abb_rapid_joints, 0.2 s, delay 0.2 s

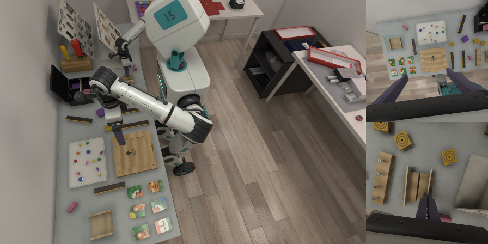R joints 88 92 -102 130 -99 79 32, 302 -381 29, 0 1 -100, 11 -99 -1, 3. L joints -18 141 49 87 139 -107 35, 379 275 425, 0 0 -100, 0 -100 0, 128. Torso joints 307. Base. Camera 320 694 1121, -23 -47 -85, -95 29 10
T_ROB_R: MoveAbsJ [88.3,91.8,-102.3,129.8,-98.8,78.9,32.1], vmax, fine, tool0;
T_ROB_R: g_MoveTo 3.0;
T_ROB_L: MoveAbsJ [-17.8,140.5,48.6,87.3,138.9,-106.6,34.8], vmax, fine, tool0;
T_ROB_L: g_MoveTo 128.0;
Set_torso [306.8];
Set_base [0.0,0.0,0.0];

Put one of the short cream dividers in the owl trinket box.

T_ROB_R: MoveAbsJ [91.1,92.0,-98.0,130.3,-94.3,84.5,31.9], vmax, fine, tool0;
T_ROB_R: g_MoveTo 0.0;
Set_base [0.1,0.0,0.0];
